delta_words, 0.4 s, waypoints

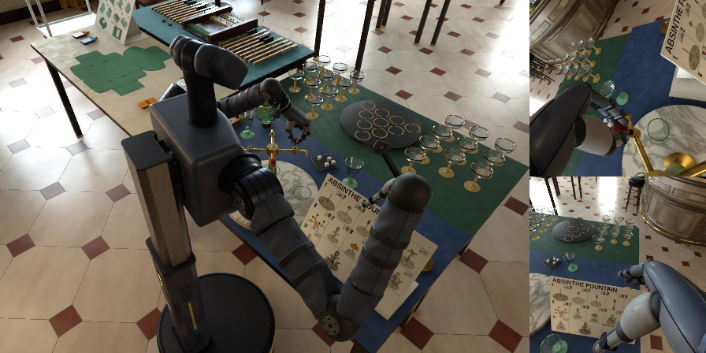R 302 673 634, -28 87 42, 84 1 55, 96, tips 15 -12 123, 21 106 124, 4 106 125, -13 107 122, -28 104 102. L 130 884 1101, -3 100 0, -100 -3 2, 7, tips 15 -34 124, 24 -53 125, 6 -60 126, -10 -43 56, -22 -42 51. Base. Camera 1193, 1 70 72, 100 -2 0

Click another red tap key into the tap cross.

R left 1 up 1 away 1t500500500i500500500m500500500r500500500l500500500 L down 4 tipright 1 close 7t500486496i499504498m500510496r500501501l501500500 B500500500
